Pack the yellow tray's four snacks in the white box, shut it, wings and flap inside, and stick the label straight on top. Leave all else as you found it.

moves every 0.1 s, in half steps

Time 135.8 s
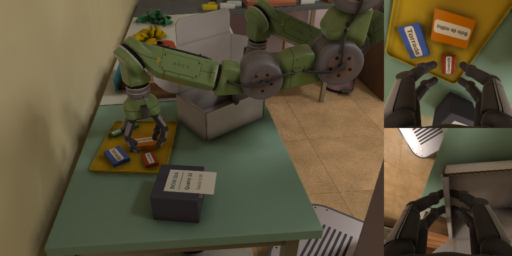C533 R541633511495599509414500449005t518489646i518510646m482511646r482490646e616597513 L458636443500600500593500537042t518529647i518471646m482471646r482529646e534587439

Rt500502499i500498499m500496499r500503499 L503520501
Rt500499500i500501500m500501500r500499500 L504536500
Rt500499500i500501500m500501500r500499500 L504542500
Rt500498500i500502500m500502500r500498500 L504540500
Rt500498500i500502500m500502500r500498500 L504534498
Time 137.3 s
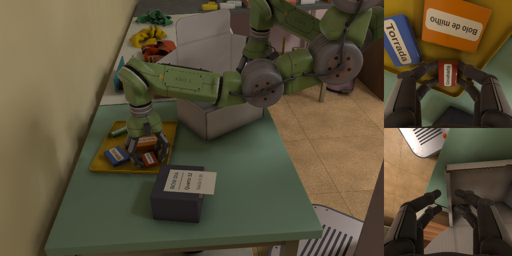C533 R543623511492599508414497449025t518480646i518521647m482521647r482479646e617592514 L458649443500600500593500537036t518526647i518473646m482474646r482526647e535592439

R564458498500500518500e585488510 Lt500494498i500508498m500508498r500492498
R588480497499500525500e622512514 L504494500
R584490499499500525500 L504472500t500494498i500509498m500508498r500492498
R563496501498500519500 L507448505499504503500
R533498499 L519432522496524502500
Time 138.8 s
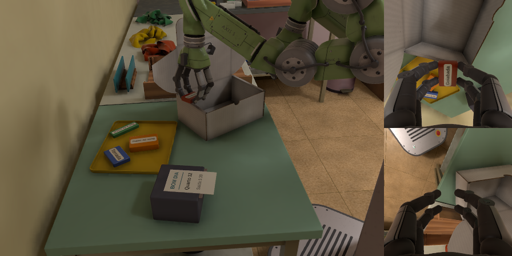C533 R560618511473596507416481449025t518480646i518521647m482521647r482479646e643596517 L494618480492599493571501430034t518524646i518474646m482475646r482525646e559584447

R503498501501500502500 L580494572509534500500
L580500572512528501500
L582506571513522500500
L581512570513518500500
L577516567514514502500
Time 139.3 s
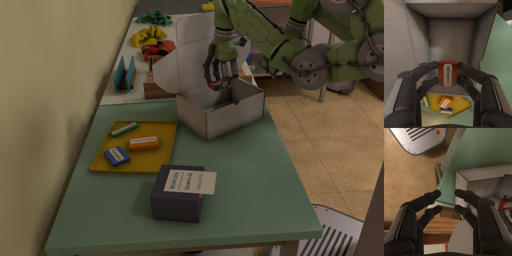C533 R560618511473596508416480449025t518480646i518521647m482521647r482479646e644596517 L515619499490599505554510417034t518524646i518474646m482475646r482525646e569586445

L566514557513510500500
L550510542511506499500
L527506523506504499500
R501500497 Le499524503
L503500501502500499500
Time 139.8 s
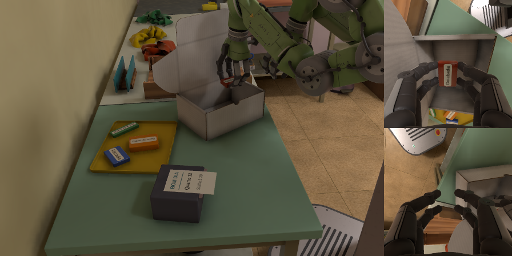C533 R560618511473596508416480449025t518480646i518521647m482521647r482479646e644596517 L523621507490599512551515415034t518524646i518474646m482475646r482525646e572590444

hold
L502498499
hold
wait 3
L501522497496496497500
L500546496492494493500
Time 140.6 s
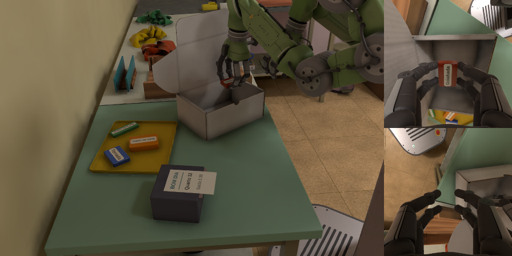C533 R560618511473596508416480449025t518480646i518521647m482521647r482479646e644596517 L523623507491599511552514416034t518524646i518474646m482475646r482525646e572591444

L499572498487494486500
L500588500484496486500
L500586500488498490500
L500572500
R501498497 L502550499
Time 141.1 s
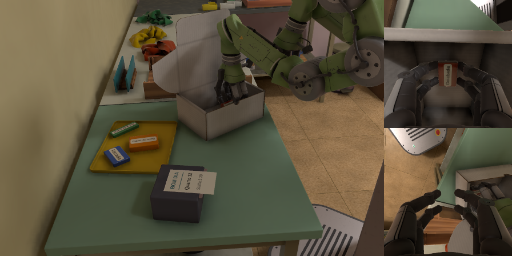C533 R560618511473596508416480449025t518480646i518521647m482521647r482479646e644596517 L523645507501600500555500417034t518524646i518474646m482475646r482525646e570596447

L503530496
L501514497
R502500499
hold
hold
hold
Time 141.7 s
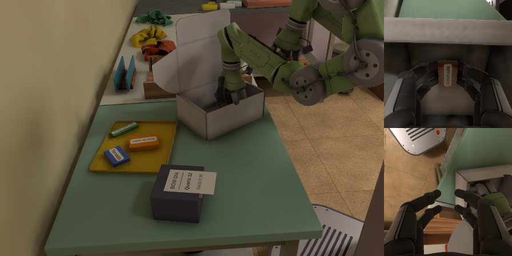C533 R560618511473596508416480449025t518480646i518521647m482521647r482479646e643596517 L523649507500600501555501417034t518524646i518474646m482475646r482525646e570598446

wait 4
L502500499t500497499i500504499m500504499r500496499
L502502499t500499500i500501500m500501500r500499500
Lt500501500i500499500m500499500r500501500
Lt500502500i500498500m500498500r500502500
Lt500502500i500498500m500498500r500503500
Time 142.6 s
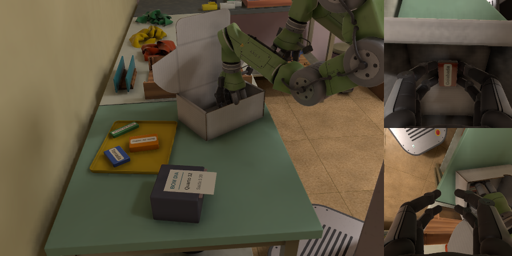C533 R560618511473596508416480449025t518480646i518521647m482521647r482479646e643596517 L523649507500600501555501417037t518526646i518473646m482473646r482526646e570598446

L501496497t500503500i500497500m500497500r500503500
L501478497t500509500i500492500m500492500r500509500
L502454499t500514500i500487500m500487500r500513500
L502428499501500502500t500513500i500487500m500487500r500513500
L501412497504500505500
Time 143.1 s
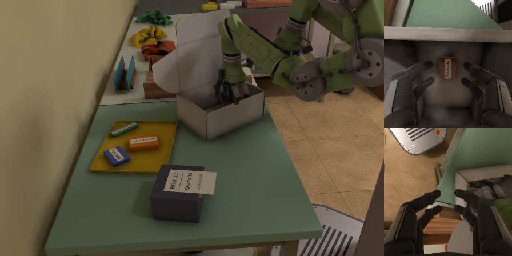C533 R560618511473596508416480449025t518480646i518521647m482521647r482479646e643596517 L523640506499600501555501417062t518539647i518461646m482461646r482538646e570594446

L496402493510500511500
L489404483513500514500r500502500
L465428461505500511500t500501500
L441458442493498508500
L427478433484498503500
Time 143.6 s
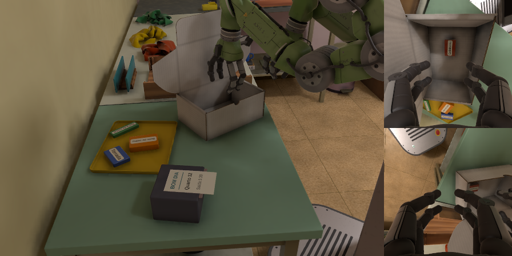C533 R560618511473596508416480449025t518480646i518521647m482521647r482479646e643596517 L515619499490599506555511417070t518543647i518457646m482457646r482543646e571586444

L421486430479498503500
L421494430479500503500
L422498431481502503500
L419504435485504501500
L415512439490510498500
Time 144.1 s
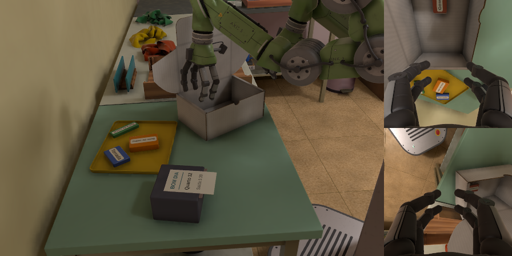C533 R560618511473596508416480449025t518480646i518521647m482521647r482479646e644596517 L494618480489599490554498416070t518543647i518457646m482457646r482543646e561584447

L411522446493516495500
L410528453497520495500
L408536458502524495500e434506501
L408542462505526493500
L409546469509530491500
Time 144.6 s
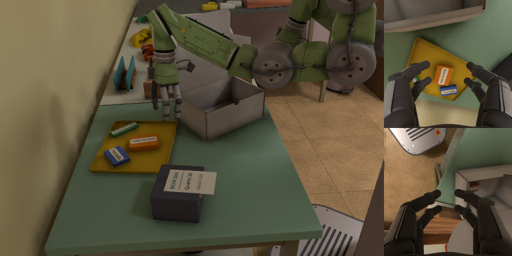C533 R560618511473596508416480449025t518480646i518521647m482521647r482479646e644596517 L469626467495599491537494407070t518543647i518457646m482457646r482543646e542585449

L413548473512532492500
L430542479511526495500
L449532487510520497500
L473516495
L493502499501504502500
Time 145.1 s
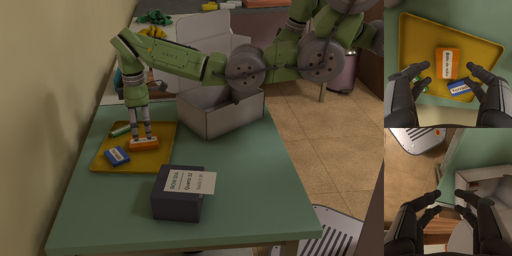C533 R560618511473596508416480449025t518480646i518521647m482521647r482479646e644596517 L452636463501600500517500401070t518543647i518457646m482457646r482543646e527585447

L503498501
hold
hold
hold
L501500502
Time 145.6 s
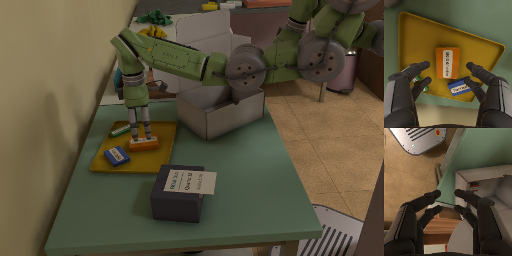C533 R560618511473596508416480449025t518480646i518521647m482521647r482479646e644596517 L452636463500600500516500401070t518543647i518457646m482457646r482543646e527585447

hold
hold
L503498501
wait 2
L503518501
L504538503
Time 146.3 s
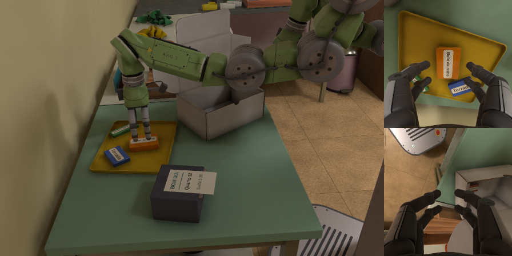C533 R560618511473596508416480449025t518480646i518521647m482521647r482479646e644596517 L452638463500600500516500401070t518543647i518457646m482457646r482543646e527586447

L504542503
L503536501501502502500
L502534499
L504530498
L503516501
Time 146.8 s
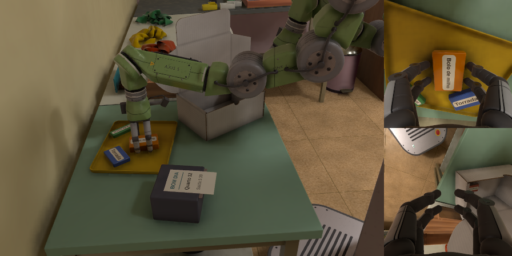C533 R560618511473596508416480449025t518480646i518521647m482521647r482479646e644596517 L452649463500600500515500401070t518543647i518457646m482457646r482543646e528590447

L503504501
hold
hold
L503502501t500495500i500505500m500505500r500495500
hold
Lt500495500i500505500m500505500
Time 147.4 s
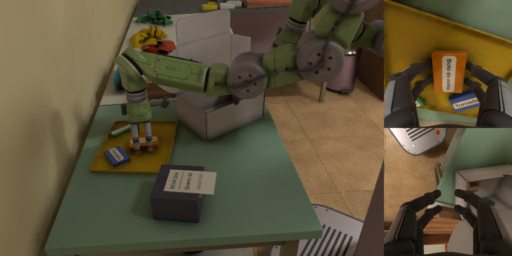C533 R560618511473596508416480449025t518480646i518521647m482521647r482479646e644596517 L452649464499600500515500401065t518540647i518459646m482460646r482541646e528591447

Lt500495500i500505500m500505500r500495500
L502504499i500505500r500495500
L502498499
L504472500499498498500m500503500r500498500
L510442502499496498500t500494499i500508499m500508499r500494499
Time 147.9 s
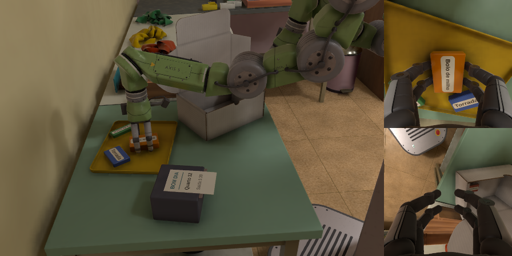C533 R560618511473596508416480449025t518480646i518521647m482521647r482479646e644596517 L452647464500600500516500401058t518536647i518463646m482463646r482537646e528590447

L534422510501486497500m500509499r500493499
L563422520502474495500t500493499i500509499m500509499r500492499e535484503
L585426528501466493500
L592434533501462493500m500507499
L595442536501464493500i500507499
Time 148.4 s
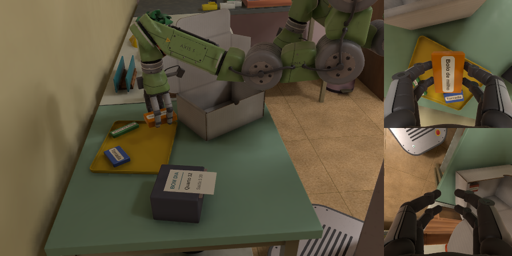C533 R560618511473596508416480449025t518480646i518521647m482521647r482479646e644595517 L469628469503600502539500408053t518534646i518465646m482466646r482536646e539584448

L595446540501466493500t500495499i500506499
L596456546503470496500t500496499i500505499m500505499r500495499
Re500498500 L596468555504478503500i500504500r500496500e572498496
L592484566507488510500t500497500m500504500r500497500
L586500571509498518500
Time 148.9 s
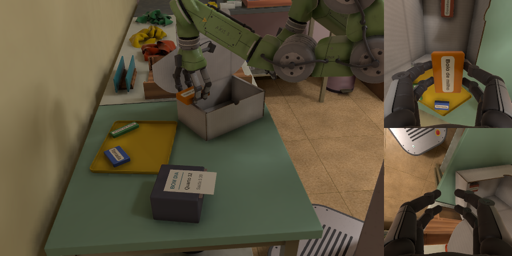C533 R560618511473596508416480449025t518480646i518521647m482521647r482479646e644595517 L494619483499600505559505419054t518534646i518465646m482466646r482536646e559581446

L569512564507506519500
L546516549505508515500m500504499
L524510526504506509500t500497499i500503499m500503499r500497500
L509504509t500498499r500498500
hold
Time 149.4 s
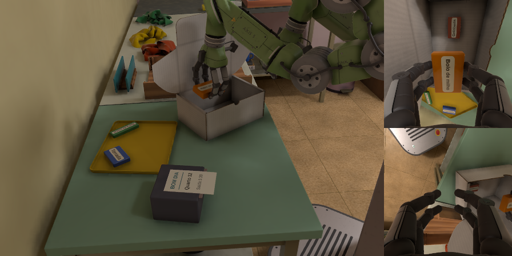C533 R560618511473596508416480449025t518480646i518521647m482521647r482479646e644595517 L504621494487599510554515417054t518535646i518464646m482466646r482536646e568588444

Lt500496499i500505499m500505499r500495499
Lt500494499i500506499m500507499r500493499
Li500507499
L501498497
hold
hold
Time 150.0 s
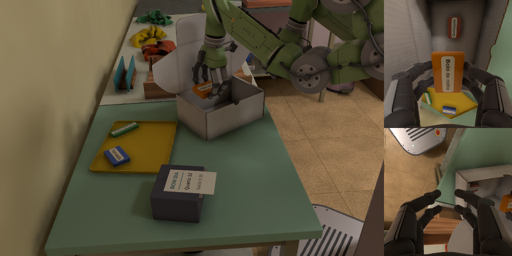C533 R560618511473596508416480449025t518480646i518521647m482521647r482479646e644595517 L504621494488599510554515417053t518534646i518465646m482466646r482535646e568588444

hold
L502520499496500495500t500496500i500505500m500505500r500495500
L502546499491500491500
L501574502489500486500r500496500
L501588502488500484500t500497499i500504499m500504499r500497499
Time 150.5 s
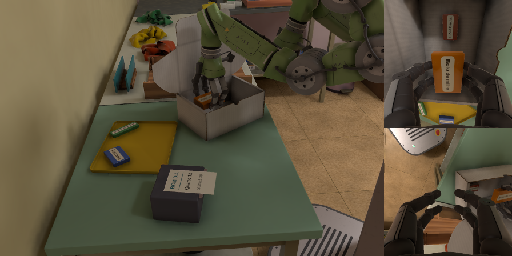C533 R560618511473596508416480449025t518480646i518521647m482521647r482479646e644595517 L504633494496600503555504417053t518534647i518465646m482466647r482535647e566589446

L500586500492500488500t500498500i500503500m500503500r500498500
L500570500t500499500i500502500m500502500r500499500
L502550499500500500500t500498500r500498500
L504530498t500497499i500504499m500504499r500497499
L504516498t500496499i500505499m500505499r500495499
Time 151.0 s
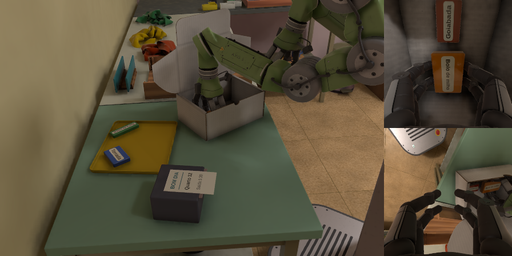C533 R560618511473596508416480449025t518480646i518521647m482521647r482479646e644595517 L504649494500600500555500417054t518535647i518464646m482465647r482536646e564595447

Li500506499
Lt500495499m500506498r500494499
Li500506499
Lt500496499i500505499m500505499r500495499
Lt500499500i500502500m500501500r500499500
L502500499t500501500i500499500m500499501r500501500
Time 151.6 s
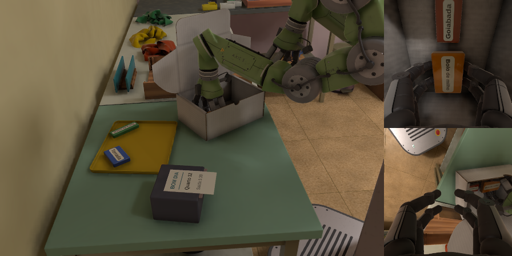C533 R560618511473596508416480449025t518480646i518521647m482521647r482479646e644595517 L504649494500600500555500417054t518535646i518464646m482465646r482536646e565595447

Lt500502500i500498500m500498500r500502500
Lt500502500i500498500m500498500r500502500
Lt500503500i500497500m500497500r500503500
L502494499t500506500i500495500m500494500r500506500
L502476499i500495500m500494500
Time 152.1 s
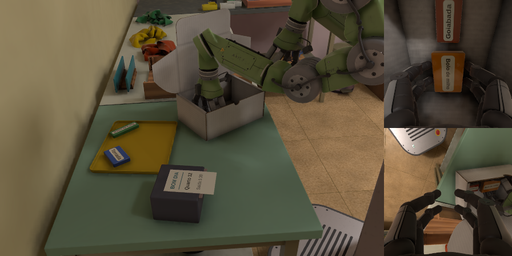C533 R560618511473596508416480449025t518480646i518521647m482521647r482479646e644595517 L504648494500600500555500417064t518540646i518460646m482460647r482541646e565595447

L502456499t500504500
L502432499501500502500
L502414499504500505500
L499402494508500512500
L494402483507502514500
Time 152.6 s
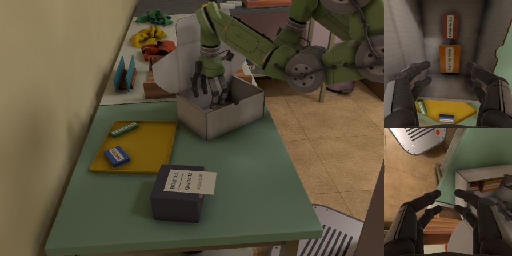C533 R560618511473596508416480449025t518480646i518521647m482521647r482479646e644595517 L503627493493600505555508417069t518543646i518458646m482458646r482543646e566588446

L474424460496506506500
L448452439485508496500
L431480431480518490500
L422500431481532489500
L417512436487544491500
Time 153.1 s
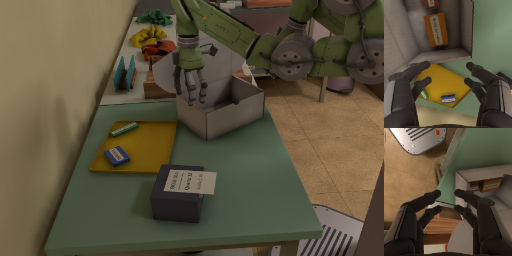C533 R560618511473596508416480449025t518480646i518521647m482521647r482479646e644595517 L487619476498600493538494408069t518543646i518458646m482457646r482543646e556580448

L415520439494554492500
L415524444499562494500
Re500498500 L412526447502566495500e431516496
L411528450503568496500
Re500498500 L410532453504570498500e432506489
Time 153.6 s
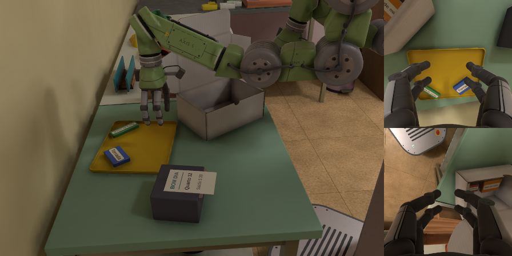C533 R560618511473596508416480449025t518480646i518521647m482521647r482479646e644595517 L463626462502600494479494402069t518543646i518458646m482457646r482543646e536583448

L410532453506572499500
L412532452507572501500
L413530454505572502500
L416530456505568502500
L431524464506556504500
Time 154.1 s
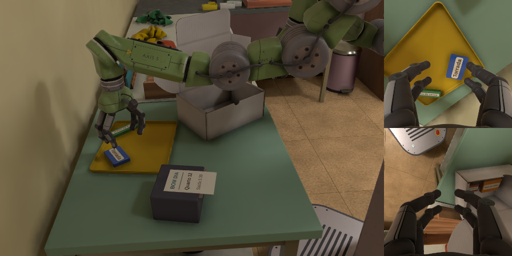C533 R560618511473596508416480449025t518480646i518521647m482521647r482479646e644595517 L439635450502600499425501434069t518543646i518458646m482457646r482543646e516582443

L455516475504540505500
L477506489500522504500
L495502498
L503500501
L503498501501500502500
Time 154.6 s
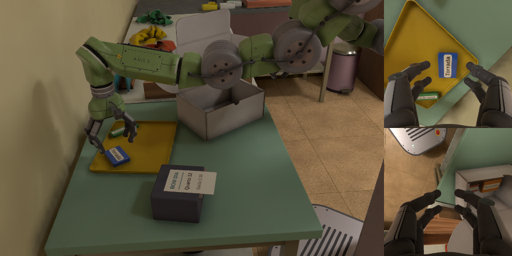C533 R560618511473596508416480449025t518480646i518521647m482521647r482479646e644595517 L435636447500600500416500445069t518543646i518458646m482457646r482543646e511580441

hold
L503502501t500497500i500503500m500503500r500497500
Re495508498 L503518501t500496500i500506500m500506500r500494500e500500500
L504536503500498500500t500488499i500517498m500517498r500483498
L504542503t500497500i500504500m500504500r500496500
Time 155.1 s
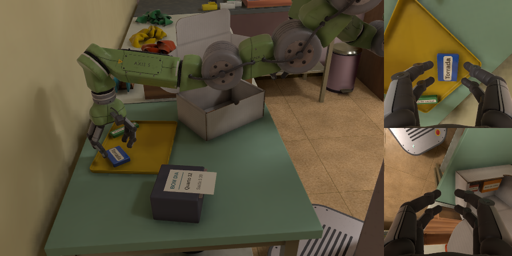C533 R560618511473596508416480449025t518480646i518521647m482521647r482479646e644596517 L435642448501600500417501444052t518535646i518467645m482467646r482533645e512581441

L504540503t500502501i500497501m500497501r500503501
L503534501t500505501m500492501
L503530501t500503500
L503516501i500498500
hold
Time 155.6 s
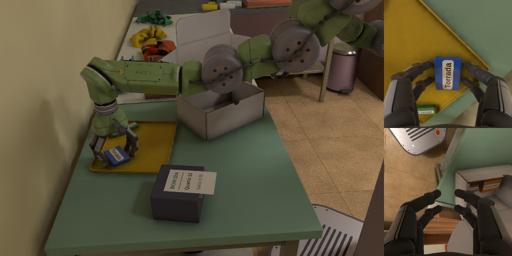C533 R560618511473596508416480449025t518480646i518521647m482521647r482479646e644596517 L435649448500600500417500444062t518539647i518461647m482461647r482539647e511583442

hold
Li500499500
Lt500497500i500503500m500503500r500497500
L504500500t500495500i500505500m500505500r500495500
L504498500t500495500
Lt500495500i500505500m500505500r500495500
Lt500495500i500505500m500505500r500495500
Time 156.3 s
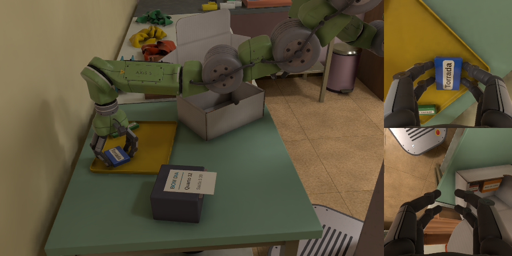C533 R560618511473596508416480449025t518480646i518521647m482521647r482479646e644596517 L435649448500600500417500444052t518534647i518466647m482465647r482535647e512583442

Lt500499500i500501500m500501500r500499500
Lt500499500i500503500m500502500r500497500
Lt500499500m500502500
L502494499
L503470501500498500500t500498500i500502500
L508444503500494500500i500502500m500502500r500498500
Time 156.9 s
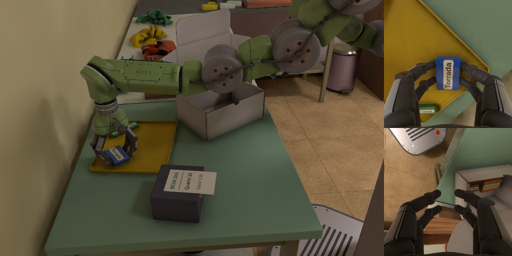C533 R560618511473596508416480449025t518480646i518521647m482521647r482479646e644596517 L435647448500600500417500444047t518532647i518469647m482468647r482532647e512582442

L534432519498472501500t500498500i500502500r500498500
L563436534496446500500i500503500m500502500r500498500e550514516
Re500500500 L584444544493430499500r500498500e562518521
L593452548493422499500t500498499m500503499r500497499
L594460552494418501500
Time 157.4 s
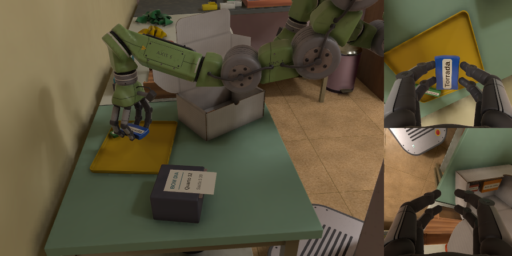C533 R560618511473596508416480449025t518480646i518521647m482521647r482479646e644596517 L451631456499600496454496411044t518530647i518470647m482470647r482531647e526585446

L594462552494416501500t500498500r500498500
L594460552494418501500t500499500m500501500
L594462552495422503500
L596468555498426505500
L595474558501434506500
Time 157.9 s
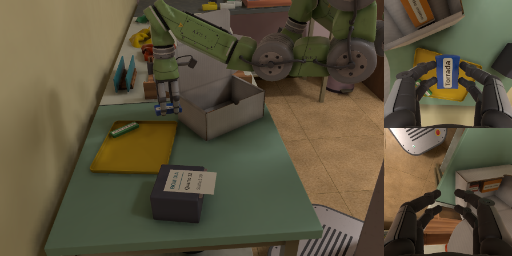C533 R560618511473596508416480449025t518480646i518521647m482521647r482479646e644596517 L476621470499600491526492404043t518529646i518470647m482470646r482530647e546579449

L593480563505446506500e564496500
L591488567512456507500e562518494
L588500571518472509500
L582506571520486510500
L567512561520498510500
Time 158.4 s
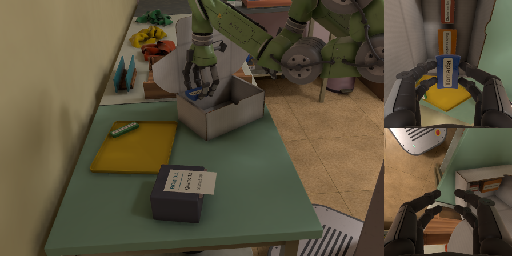C533 R560618511473596508416480449025t518480646i518521647m482521647r482479646e643596517 L499619488491600502557506418043t518529646i518471647m482470646r482530647e564583446

L548514543517504507500
L526510525511504504500
hold
hold
hold
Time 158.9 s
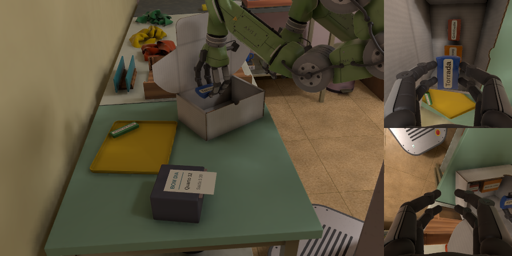C533 R560618511473596508416480449025t518480646i518521647m482521647r482479646e643596517 L505621495488599510554515417043t518529646i518471647m482470646r482530647e569587443

L502518499497500495500
Re500498500 L502540499493500490500e487520511
L500560500489500486500
L499572503487502482500
L499568503489500487500
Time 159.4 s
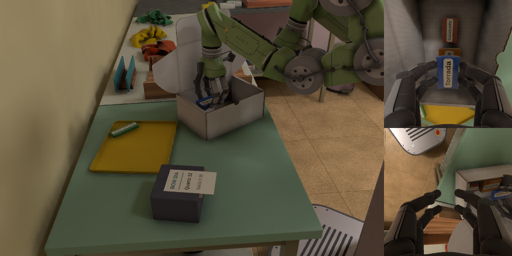C533 R560618511473596508416480449025t518480646i518521647m482521647r482479646e643596517 L505633495498600502555503416043t518529646i518471647m482470646r482530647e565590447

L500558500
L502540499
L504526498
L504512498
L502504499
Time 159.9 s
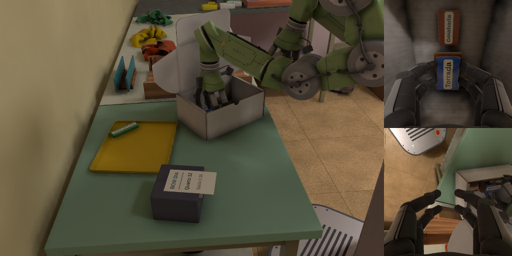C533 R560618511473596508416480449025t518480646i518521647m482521647r482479646e643596517 L505644495500600500555500417043t518529646i518471647m482470646r482530647e565594447

hold
hold
L502500499
L502502499t500502500i500499500m500498500r500502500
Lt500506500i500494500m500494500r500506500
Lt500509500i500490500m500491500r500509500
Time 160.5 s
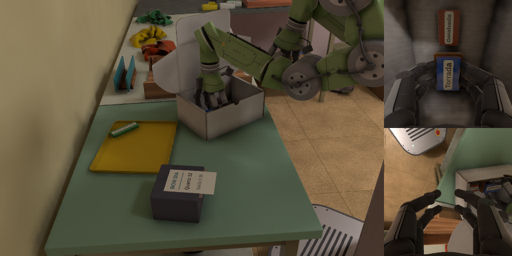C533 R560618511473596508416480449025t518480646i518521647m482521647r482479646e643596517 L505644495500600500555500417046t518532646i518469647m482469646r482532647e565594447

Lm500492500
L500494500
L502476499t500502500
L502452499
L502426499504500505500
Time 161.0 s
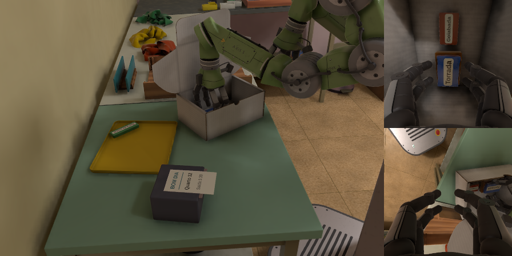C533 R560618511473596508416480449025t518480646i518521647m482521647r482479646e643596517 L505639495500600500555500417062t518539646i518461647m482461646r482539647e564592447

L500410496506502508500e505472496
Re500498500 L484410481511502513500e503486492
L463426465511502513500
L441456447504504503500
L423482433495506494500
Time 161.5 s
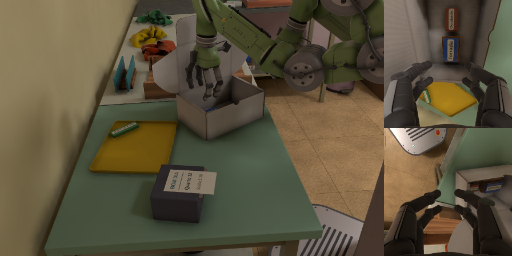C533 R560618511473596508416480449025t518480646i518521647m482521647r482479646e643596517 L497619488492599508553511416062t518539646i518461647m482461646r482539647e563586446

L415494430492506488500
L413496431492506488500
L413496431491506491500
L414496433491506491500
L411500441491504491500
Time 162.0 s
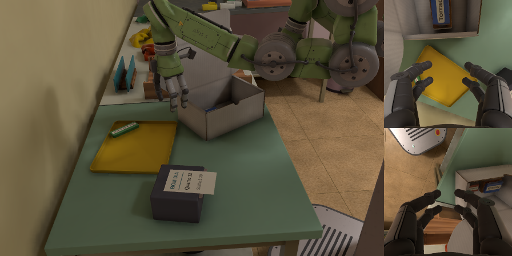C533 R560618511473596508416480449025t518480646i518521647m482521647r482479646e643596517 L474619469504600501548499413062t518539646i518461647m482461646r482539647e542578447

L406506453492500493500e408462503
L400518473494496496500e408462507
L400528500496494500500
L410538530498490505500
L422540558500486509500
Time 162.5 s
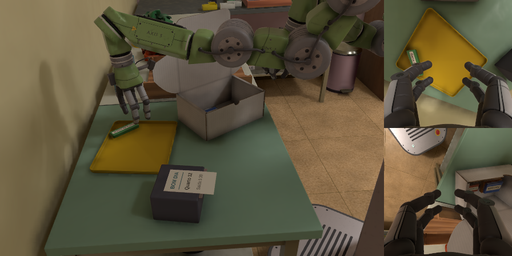C533 R560618511473596508416480449025t518480646i518521647m482521647r482479646e644596517 L448624465509600497552492415062t518539646i518461647m482461646r482539647e517570450

L439546576502484513500
L452544584503484514500
L466538577504486513500
L478528560503488512500
L490516534
